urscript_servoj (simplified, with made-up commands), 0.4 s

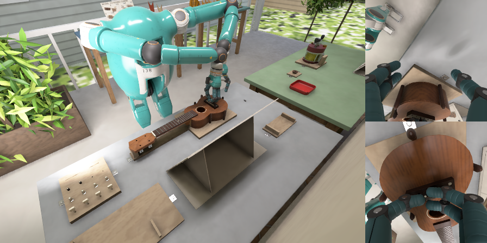R joints 101 -8 -80 45 83 -91 84, 430 170 81, 6 -19 -98, 98 -16 9, 1, tips 0 -10 128, 12 9 131, -12 7 129. L joints 57 98 -72 134 -102 47 94, 332 306 59, 18 -21 -96, 76 64 0, 89, tips 0 54 145, 12 -53 147, -12 -53 147. Torso joints 478. Base. Camera 1004 -347 646, -63 37 -68, 54 84 -3
right: servoj([1.7678, -0.1459, -1.3882, 0.7912, 1.4520, -1.5916, 1.4582])
right: rq_move(254)
right: set_thumb([0.000, -0.010, 0.128])
right: set_index([0.012, 0.009, 0.131])
right: set_middle([-0.012, 0.007, 0.129])
left: servoj([1.0010, 1.7093, -1.2635, 2.3301, -1.7837, 0.8280, 1.6447])
left: rq_move(74)
left: set_thumb([0.000, 0.054, 0.145])
left: set_index([0.012, -0.053, 0.147])
left: set_middle([-0.012, -0.053, 0.147])
set_torso([0.478])
set_base([0.000, 0.000, 0.0000])

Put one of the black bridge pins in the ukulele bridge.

right: servoj([1.7654, -0.1431, -1.3895, 0.7887, 1.4501, -1.5900, 1.4529])
right: rq_move(255)
right: set_thumb([0.000, -0.008, 0.128])
right: set_index([0.012, 0.005, 0.130])
right: set_middle([-0.012, 0.006, 0.129])
